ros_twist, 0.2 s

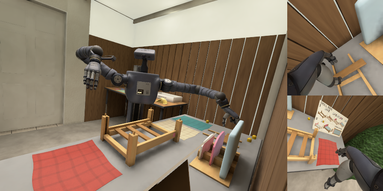R 443 -360 293, 0 0 -100, 100 0 0, 96, tips 15 -12 123, 21 106 124, 4 106 125, -13 107 122, -28 104 102. L 505 559 104, -1 -1 -100, -84 -54 1, 50, tips 15 -14 125, 24 -79 126, 6 -79 125, -10 -41 66, -22 -39 60. Base. Camera 1195 -282 390, -95 26 -16, 24 96 13

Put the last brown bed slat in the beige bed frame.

right_twist: {linear: {x: 0.000, y: 0.000, z: 0.000}, angular: {x: 0.00, y: 0.00, z: 0.00}}
right_gripper: {position: 0.096}
right_thumb: {thumb_x: 0.000, thumb_y: 0.000, thumb_z: 0.000}
right_index: {index_x: 0.000, index_y: 0.000, index_z: 0.000}
right_middle: {middle_x: 0.000, middle_y: 0.000, middle_z: 0.000}
right_ring: {ring_x: 0.000, ring_y: 0.000, ring_z: 0.000}
right_little: {little_x: 0.000, little_y: 0.000, little_z: 0.000}
left_twist: {linear: {x: 0.007, y: 0.018, z: -0.136}, angular: {x: 0.00, y: -0.03, z: 0.02}}
left_gripper: {position: 0.050}
left_thumb: {thumb_x: 0.000, thumb_y: 0.000, thumb_z: 0.000}
left_index: {index_x: 0.000, index_y: 0.000, index_z: 0.000}
left_middle: {middle_x: 0.000, middle_y: 0.000, middle_z: 0.000}
left_ring: {ring_x: 0.000, ring_y: 0.000, ring_z: 0.000}
left_little: {little_x: 0.000, little_y: 0.000, little_z: 0.000}
cmd_vel: {linear: {x: 0.000, y: 0.000}, angular: {z: 0.00}}
